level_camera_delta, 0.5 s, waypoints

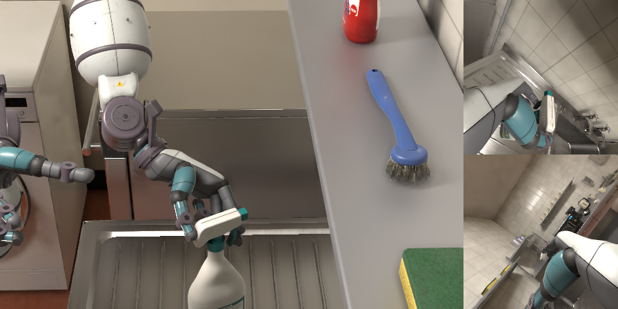R -242 669 790, 87 -3 -49, -49 -11 -86, 119, tips 21 -14 152, 30 130 154, 6 130 155. L -27 882 956, 22 34 -91, -83 -43 -36, 45, tips 23 -16 153, 20 -107 154, 9 -54 82. Camera 1115, 0 60 80, 100 -1 0

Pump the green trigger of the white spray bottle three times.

R500500500 L499500499500501499492t500500500i500499500m500500500
